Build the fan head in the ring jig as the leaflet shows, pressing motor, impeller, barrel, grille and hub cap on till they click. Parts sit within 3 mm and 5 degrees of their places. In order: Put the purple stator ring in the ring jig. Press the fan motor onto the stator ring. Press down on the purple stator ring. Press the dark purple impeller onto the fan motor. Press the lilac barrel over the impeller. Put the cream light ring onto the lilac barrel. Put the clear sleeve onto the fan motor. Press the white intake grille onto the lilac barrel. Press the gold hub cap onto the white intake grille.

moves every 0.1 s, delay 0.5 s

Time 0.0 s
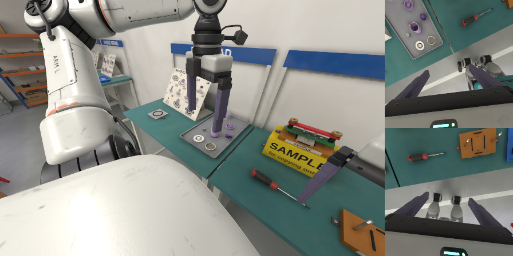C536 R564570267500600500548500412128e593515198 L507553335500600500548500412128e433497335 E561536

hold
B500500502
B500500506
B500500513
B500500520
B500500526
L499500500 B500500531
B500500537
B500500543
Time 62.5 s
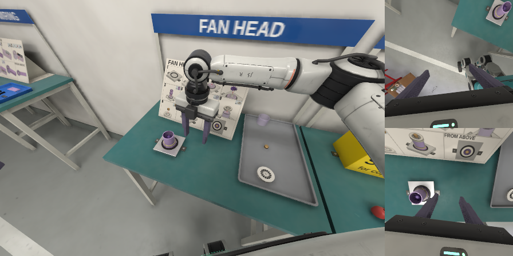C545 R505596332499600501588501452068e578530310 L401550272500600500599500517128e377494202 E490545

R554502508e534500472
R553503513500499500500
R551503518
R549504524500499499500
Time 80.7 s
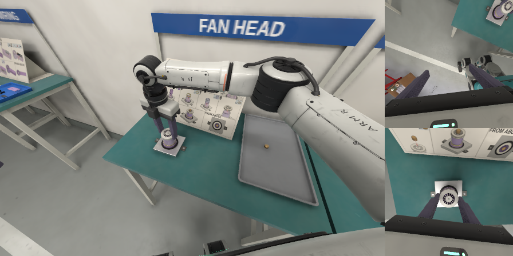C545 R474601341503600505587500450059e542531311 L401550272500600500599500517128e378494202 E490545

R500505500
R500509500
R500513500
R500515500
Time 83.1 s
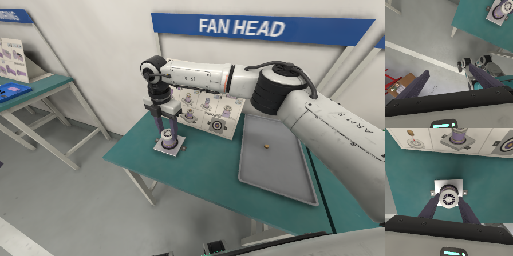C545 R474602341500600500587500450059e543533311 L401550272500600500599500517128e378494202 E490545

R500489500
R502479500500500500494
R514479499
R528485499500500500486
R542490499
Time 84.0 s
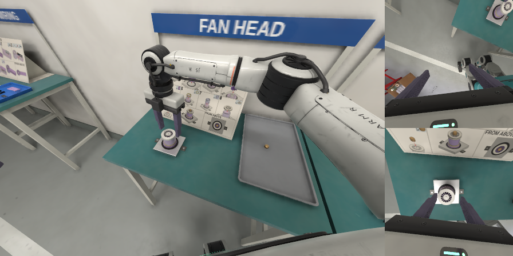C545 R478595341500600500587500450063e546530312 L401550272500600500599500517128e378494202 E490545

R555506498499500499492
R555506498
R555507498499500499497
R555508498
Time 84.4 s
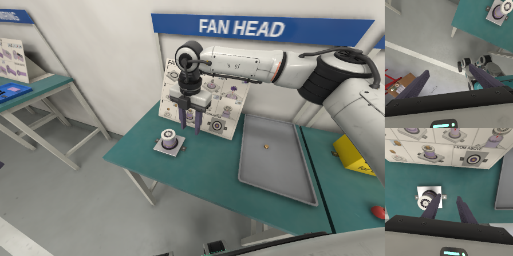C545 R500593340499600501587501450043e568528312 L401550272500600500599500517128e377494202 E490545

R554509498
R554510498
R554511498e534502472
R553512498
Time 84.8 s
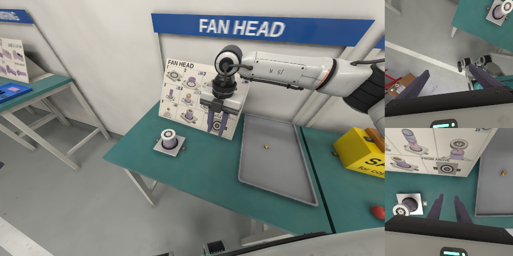C545 R525596339499600501587501450032e590530306 L401550272500600500599500517128e377494202 E490545

R552513498
R552516498
R549517498
R538518498
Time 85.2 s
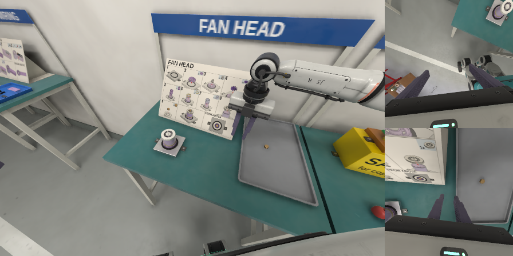C545 R550600338500600500587500450032e609533295 L401550272500600500599500517128e377494202 E490545

R524517499
R511511500
hold
R500501500
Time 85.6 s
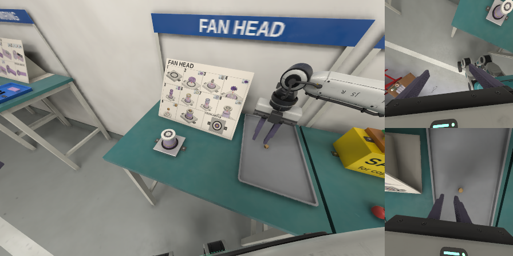C545 R573606337500600500587500450032e621535282 L401550272500600500599500517128e377494202 E490545

hold
hold
hold
R499504500
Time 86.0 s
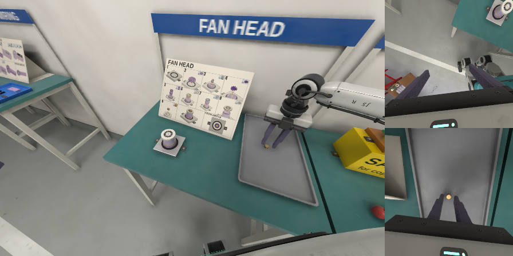C545 R582612337500600500587500450032e626537276 L401550272500600500599500517128e377494202 E490545

R499508500
R500509500
R500508500
R500505500
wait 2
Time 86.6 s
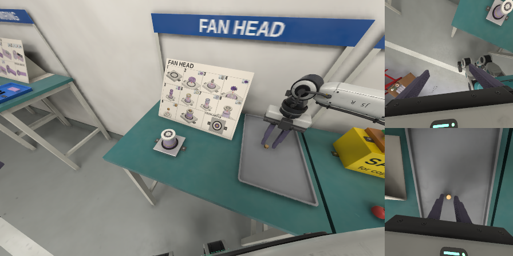C545 R582613337500600500587500450032e626538276 L401550272500600500599500517128e377494202 E490545

R500500500500500500468
hold
hold
hold
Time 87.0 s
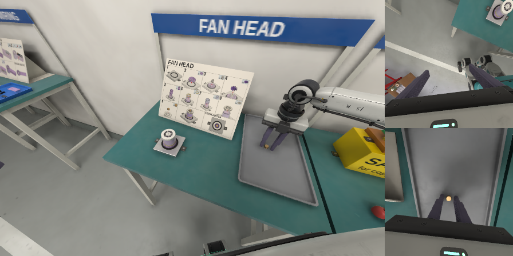C545 R582616337500600500587500450032e625539276 L401550272500600500599500517128e377494202 E490545

hold
hold
hold
hold
R496494500
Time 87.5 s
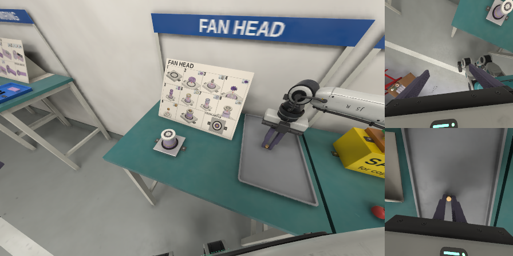C545 R582616337500600500587500450017e625539276 L401550272500600500599500517128e377494202 E490545

R491488500
R477485501
R463485502
R454485502e481492526 Le500500501
R450485502
R449485502
R448487502500500501500
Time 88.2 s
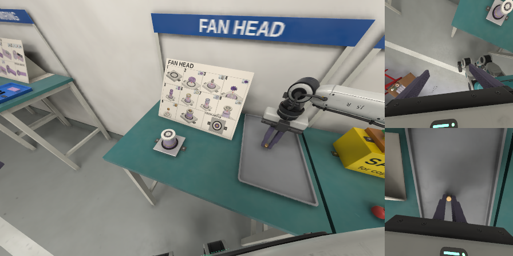C545 R580614337500600500587500450017e625538277 L401550272500600500599500517128e377494202 E490545

R448488502
R448488502
R449488502
R449489502e461491521
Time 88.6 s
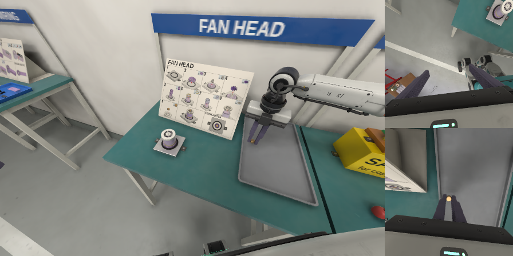C545 R561607337501600500587499450017e617535288 L401550272500600500599500517128e377494202 E490545

R448490502
R448490503
R448491502
R447492502
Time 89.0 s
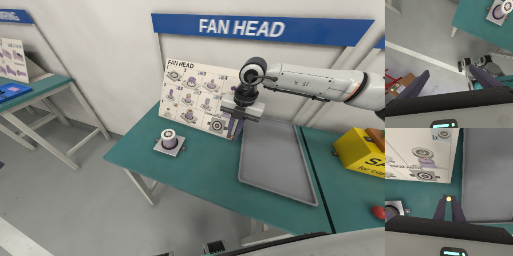C545 R537601338500600500587500450017e602533300 L401550272500600500599500517128e377494202 E490545

R447493502
R448494502
R448497503
R451500503
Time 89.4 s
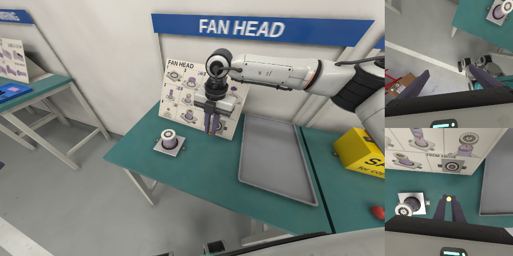C545 R514597339500600499587499450017e583530309 L401550272500600500599500517128e377494202 E490545

R464507502
R480511502
R492509502
hold
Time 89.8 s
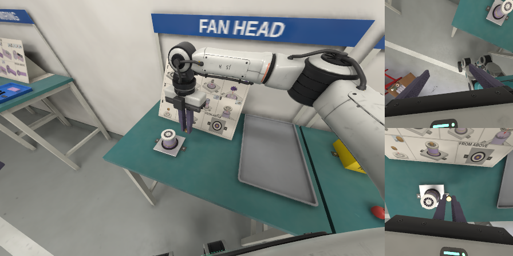C545 R491594340501600499587499450017e560529313 L401550272500600500599500517128e377494202 E490545

hold
R500500500
hold
hold
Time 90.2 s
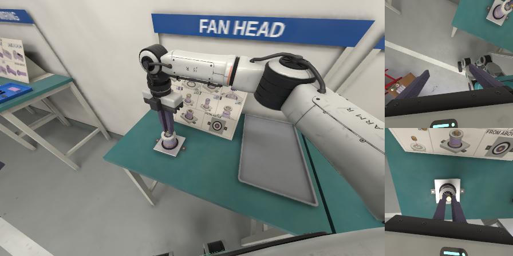C545 R475596341500600500587499450017e543530311 L401550272500600500599500517128e377494202 E490545

R500501500
R500502500
R500505500
R500507500
R500508500
R501508500
R501510500
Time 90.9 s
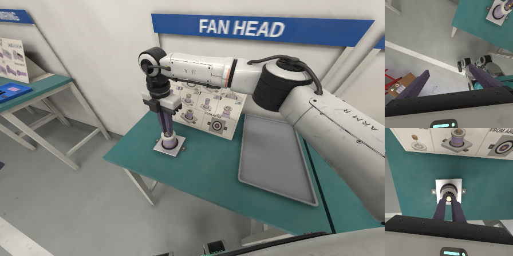C545 R474597341500600500587500450017e543531311 L401550272500600500599500517128e377494202 E490545

R500511500
R500512500
hold
hold
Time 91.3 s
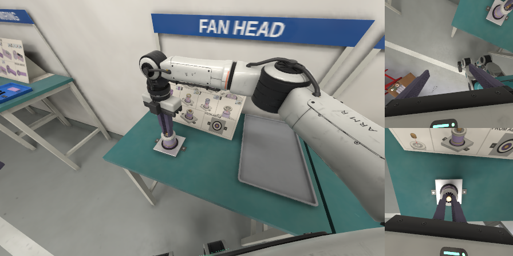C545 R474599341500600500587500450017e543532311 L401550272500600500599500517128e377494202 E490545

R500507500
R500503500
R500501500
R500499500
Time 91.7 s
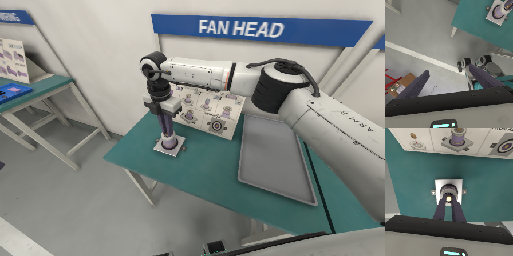C545 R474599341500600500587501450017e543532312 L401550272500600500599500517128e377494203 E490545

R500498500
hold
hold
hold
R500501500
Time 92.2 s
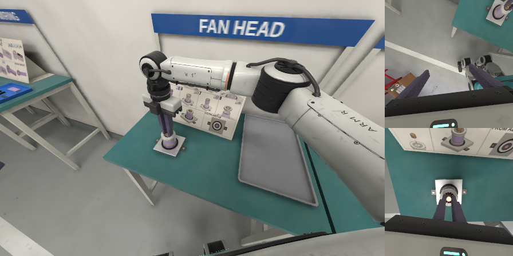C545 R474599341500600500587500450017e543532311 L401550272500600500599500517128e377494202 E490545

R500501500500500500514
R500501500
hold
hold
hold
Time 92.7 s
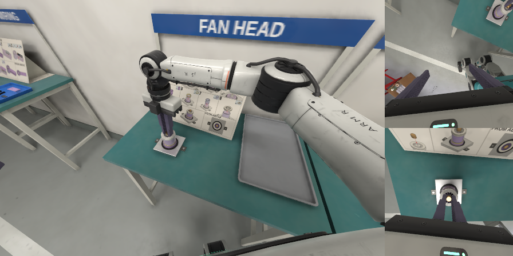C545 R474599341500600500587500450017e543532311 L401550272500600500599500517128e377494202 E490545

hold
R500491500
R500480500
R500470500
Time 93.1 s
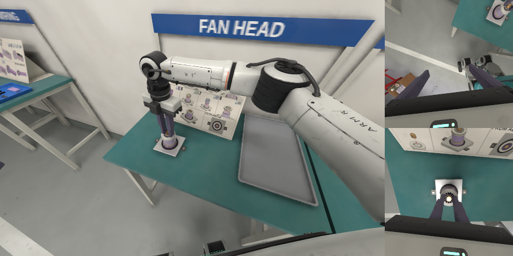C545 R474599341500600500587500450031e543532311 L401550272500600500599500517128e377494202 E490545

R500465499
R500471500
R500481500
R500490500
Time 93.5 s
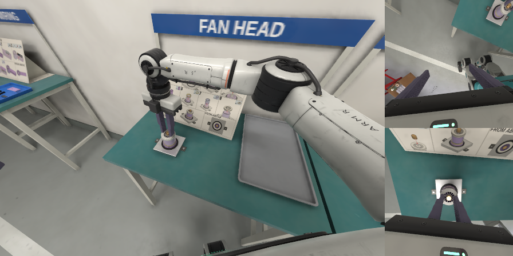C545 R474596341500600500587500450031e543531311 L401550272500600500599500517128e377494202 E490545

hold
hold
hold
hold
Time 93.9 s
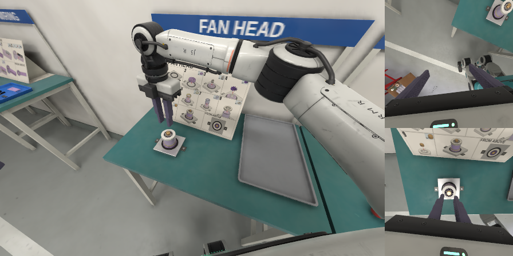C545 R474583341500600500587500450031e542525310 L401550272500600500599500517128e377494202 E490545

hold
hold
hold
hold
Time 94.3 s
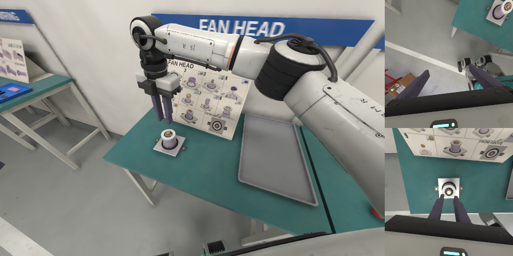C545 R474582341500600500587500450031e542523310 L401550272500600500599500517128e377494202 E490545

hold
hold
hold
hold
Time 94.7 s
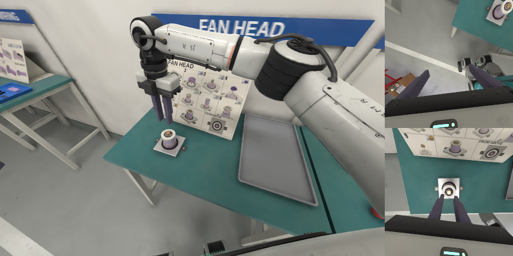C545 R474582341500600500587500450031e542523310 L401550272500600500599500517128e377494202 E490545

hold
hold
hold
hold
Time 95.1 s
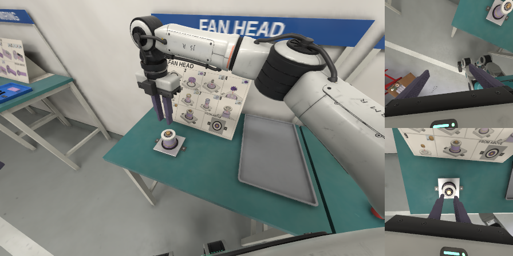C545 R474582341500600500587500450031e542523310 L401550272500600500599500517128e377494202 E490545

done
